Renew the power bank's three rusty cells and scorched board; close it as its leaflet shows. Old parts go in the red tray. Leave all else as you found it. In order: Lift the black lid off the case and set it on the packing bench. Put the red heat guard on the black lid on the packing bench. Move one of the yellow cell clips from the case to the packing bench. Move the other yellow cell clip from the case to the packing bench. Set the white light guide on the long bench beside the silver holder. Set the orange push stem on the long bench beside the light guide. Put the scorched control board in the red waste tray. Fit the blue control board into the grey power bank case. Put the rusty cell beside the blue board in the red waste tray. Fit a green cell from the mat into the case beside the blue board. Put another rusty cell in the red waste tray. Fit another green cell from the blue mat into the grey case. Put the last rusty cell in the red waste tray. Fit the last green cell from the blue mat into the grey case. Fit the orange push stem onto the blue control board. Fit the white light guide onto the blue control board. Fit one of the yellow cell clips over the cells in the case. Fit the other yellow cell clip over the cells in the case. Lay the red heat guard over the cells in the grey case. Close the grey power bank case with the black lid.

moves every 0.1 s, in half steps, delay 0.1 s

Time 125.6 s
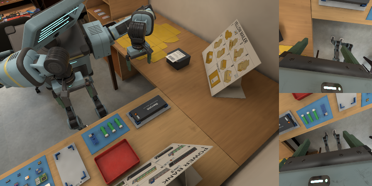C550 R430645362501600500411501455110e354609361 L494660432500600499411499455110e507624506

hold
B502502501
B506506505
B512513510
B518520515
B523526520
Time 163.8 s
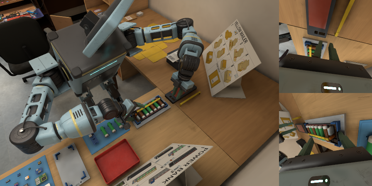C550 R493691374557574537439568459082e392648323 L540686397479597486557501418022e563635481

L398502479e489480449
L402506479
L411512482
L425518486
L452522490
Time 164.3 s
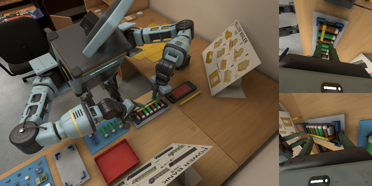C550 R493691374557574537439568459082e392648323 L513687391479597486557501418022e560631467

L479522497
L496514501
hold
hold
hold
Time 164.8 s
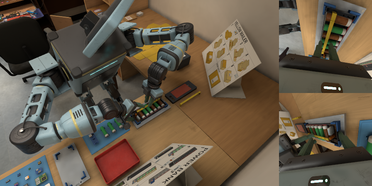C550 R493691375557574537439568459082e392648323 L505690389478597486557501418022e559632462

hold
L506508501
L508514503
L506518503
L506518503
L504512501500500500500e500496500
hold
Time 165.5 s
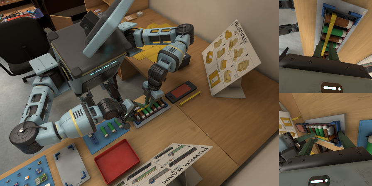C550 R493691375556574537439568459082e392648323 L505693390478597486557501418022e559633462

hold
hold
L504502503500500500485
hold
hold
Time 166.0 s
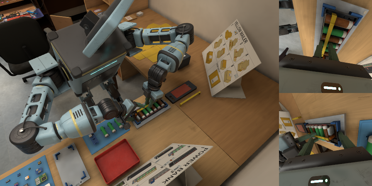C550 R493691375556574537439568459082e392648323 L505694389479597486557501418012e559632462

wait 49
L504496501
L504492501
L504486501
L506488503
L506494501
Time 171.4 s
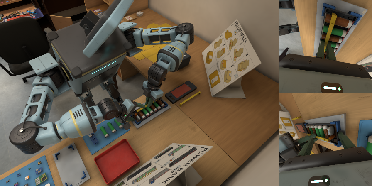C550 R493691374556574537439568459082e392648323 L505692390479597486557501418009e559632462

hold
hold
hold
R518502514
R507498507 L504500501
R496490499 L504490501
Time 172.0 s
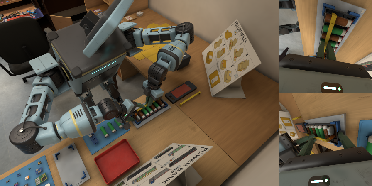C550 R493691374557573538439568459082e392648323 L506691389479597486557501418009e559631462

R487480492 L504478503
R485476490501500496500 L514472516
R489480493498500502500 L527474533
R497486496491500511500 L546480554
R501494496487500520460 L562486570e516506593
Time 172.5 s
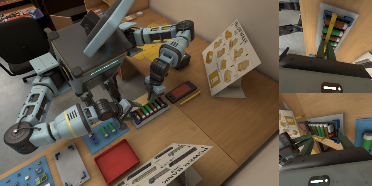C550 R490687373558571539441570459080e387648322 L509686393479597486557501418009e560630467

R503498496483500526460 L569494579
R505500493482500529460 L569500581
R507502493480500529463e559450516 L569506581
R507504493478500529500 L569510581
R507504495478500531500 L569516581
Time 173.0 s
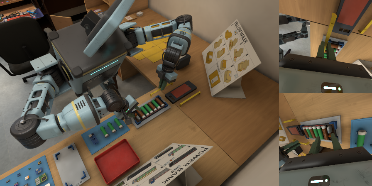C550 R491686371540588527428548450028e399637325 L526685414478597486557501418009e562635494

R507508495480500531500 L567522580
R507510493480500529500 L560528571
R505512491480500529500 L548532556
R501510494481500527500 L531532534
R499510496483500522500 L514526516
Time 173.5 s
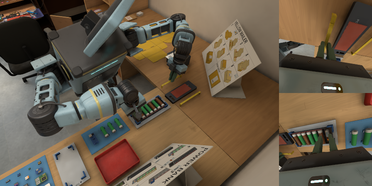C550 R493688370514599508419516444020e416629332 L543691433478596485557500418009e558645518

R499510496488500516500 L504514503
R499508496495500509500 L500506500
hold
R498502500498500500500
hold
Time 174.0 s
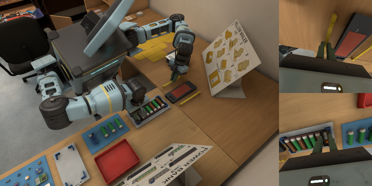C550 R493690369501600500417501444020e423627336 L545695435478597486557501418009e557646520

R500500502500500500500
hold
hold
L498498498
L496498497
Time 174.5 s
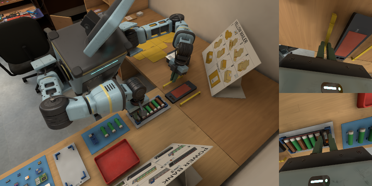C550 R492690369501600499417500444020e423627336 L545695435478597486557501418009e557646520

L496498497
hold
hold
hold
R500508500 L500510502
R500516502500502500500 L502520502
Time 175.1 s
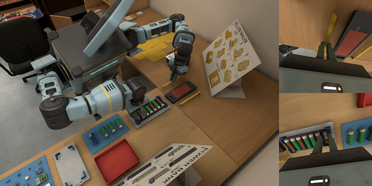C550 R492690369501600499417500444020e423627336 L544694435478597486557501418009e557646519

R500520502 L502518502
R500518500 L502508500500500500513
R500512500
hold
hold
